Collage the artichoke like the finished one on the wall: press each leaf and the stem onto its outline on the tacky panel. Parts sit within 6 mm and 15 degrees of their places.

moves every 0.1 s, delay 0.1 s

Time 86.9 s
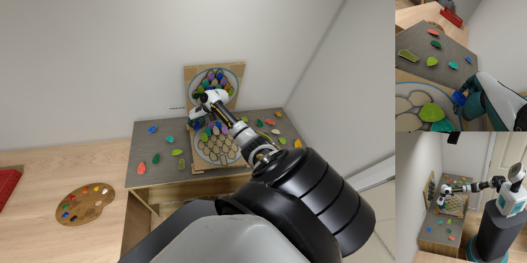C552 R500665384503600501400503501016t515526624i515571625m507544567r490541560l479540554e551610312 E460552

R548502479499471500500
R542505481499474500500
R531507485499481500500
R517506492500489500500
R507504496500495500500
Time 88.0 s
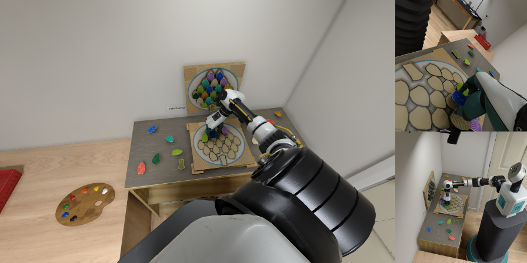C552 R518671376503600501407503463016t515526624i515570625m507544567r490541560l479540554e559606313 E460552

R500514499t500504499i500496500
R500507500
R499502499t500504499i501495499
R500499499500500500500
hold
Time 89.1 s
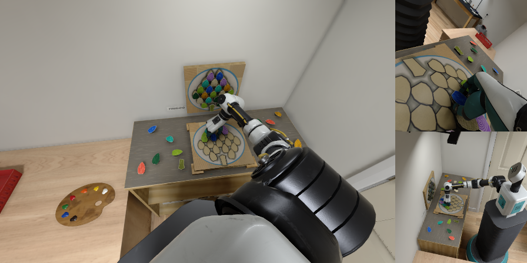C552 R518676376503600501407503463016t515526624i515571625m507544567r490541560l479540554e557607313 E460552

R500487498t500495500i500504500
R499485498500501500500t500495500m500500501r500500501l500500501
R496481500500505500500t500496500i500501500m500500504r500500502l500499502
R492479500500510500500t500497500m500500505l500498503
R483481500500519500500t500498500m500500505r500500502
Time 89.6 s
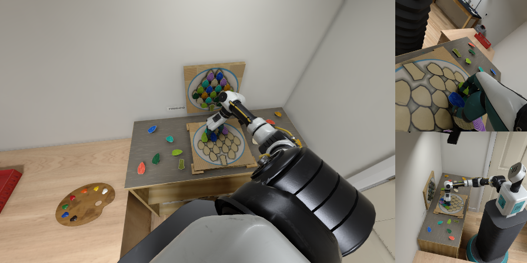C552 R518669376503600501406503467024t515520624i515575625m507543570r490541561l478540556e562605312 E460552

R477486499500527500500r500500502l501499502
R472492499500533500500t500499500i500501500l501500502
R471496500500534501500r500500502
R469499500500536501500m499500501r500500502
R469499501500536500500l500501501
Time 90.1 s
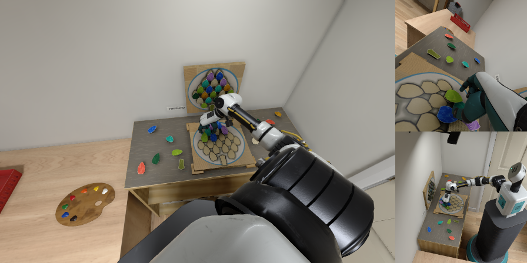C552 R506665376503600499401503514026t515518624i515576625m507544574r490541564l479539559e566608305 E460552

R470499501500536500500r500499501
R470499501501536500500
R470499500501536500500
R469498500500536500500
R470498501500536500500
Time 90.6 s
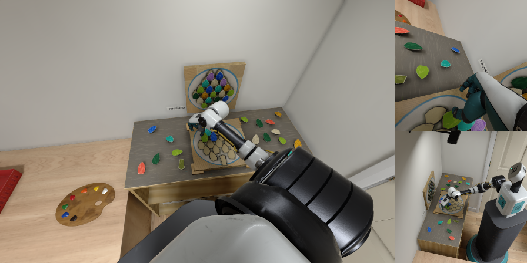C552 R492665377501600498426503568026t515518624i515576625m506543574r490540566l479539560e549622294 E460552

R471499501500535499500
R471500501500535499500
R470499500500536499500
R470499500500536499500
R470499500500536499500
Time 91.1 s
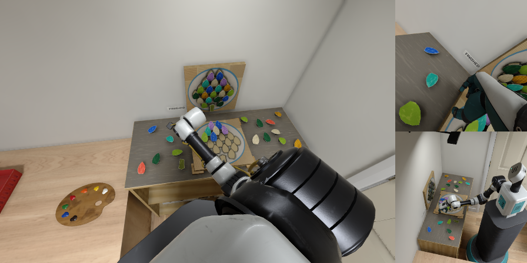C552 R478665378500600497477503597026t515518624i516576625m506543574r490540566l479539560e521628286 E460552

R470499501500535499500
R470499501500535499500
R471502500500535499500
R472506500500535499500
R475513500501532500500
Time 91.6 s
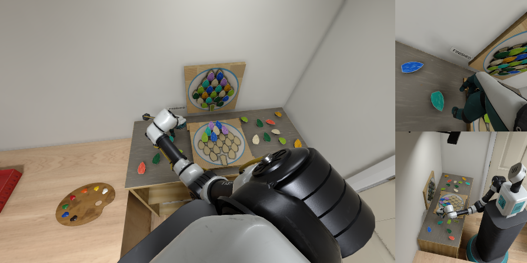C552 R464666378499600497535503594026t515518624i516576625m506543574r490540566l479539560e497621289 E460552

R479518500501526500500
R487519499500517500500
R494514498500509500500
R499507499
R500502498
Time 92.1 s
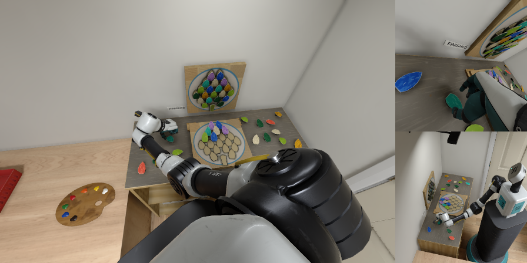C552 R457674379498600498563503577026t515518624i516576625m506543574r490540566l479539560e488615294 E460552

R500499499
hold
hold
R499507499t500498500i499502500
R499515499500501500500
R499518498
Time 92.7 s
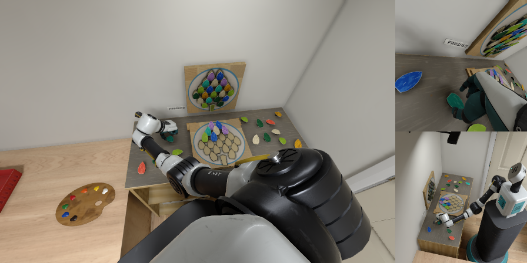C552 R457676379498600498563503577027t515518624i515577625m506543574r490540566l479539560e488614295 E460552

R499514499
R500508498
hold
hold
hold
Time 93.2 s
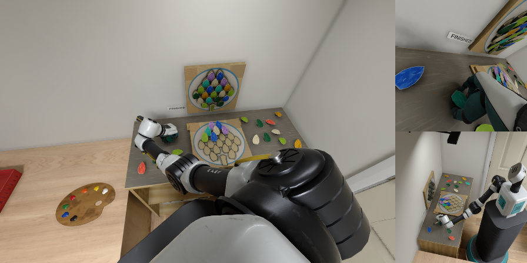C552 R457681379498600498564503577029t515517624i515577625m506543574r490540566l479539560e487613297 E460552

Rt500505500i500496500
hold
Rt500505500i500496500
Rt500504500i500495500
Rt500504500
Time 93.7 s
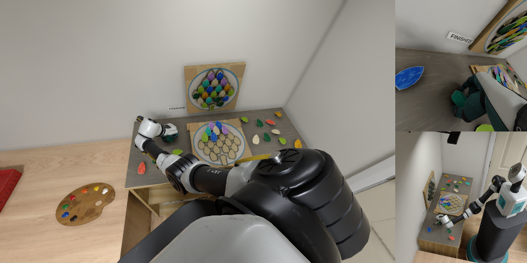C552 R457681379498600498564502577022t515522624i515576625m506543574r490540566l479539560e487613296 E460552

Rt500499500i500499500
Rt501504499i501495499m500500499r500501499l500500499
Ri501494499m501500497r500500497l500500497
R499494498
R499485499t500503500m500500497r500500497
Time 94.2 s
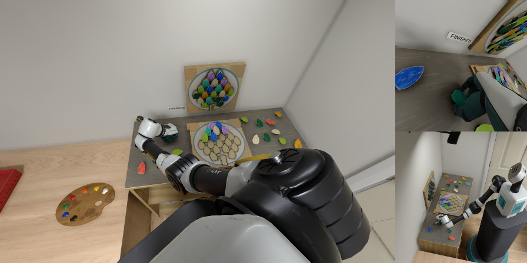C552 R457681379498600498564503577019t516524624i515573625m507543572r491540563l479539557e487613296 E460552

R501472500500498500500m500500497r500501498l500500498
R506462499500494500500i500497500m500500497r500501498
R513462498500486500500t500504499i500497500l500501498
R522471498500478500500
R528482499500471500500
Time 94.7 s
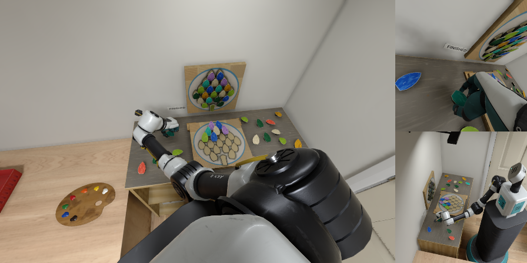C552 R461667379498600497550503586018t515525624i515572625m507543568r491541561l478540555e494619291 E460552

R531491499500468500500t500504500i501496500m500501499r499501499
R532496499500466500500
R532498499500466500500
R531498499501466500500t500505499i500495499
R531498498501466500500
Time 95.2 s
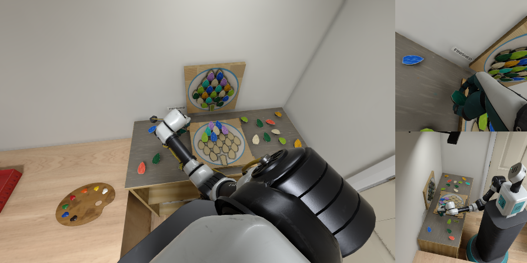C552 R476665379500600497497503600017t515526624i516572626m507544567r490542560l478540554e517628287 E460552

R531498498500466500500
R531498499500466500500
R531498499500466500500
R531499498500466500500
R531499498500466500500
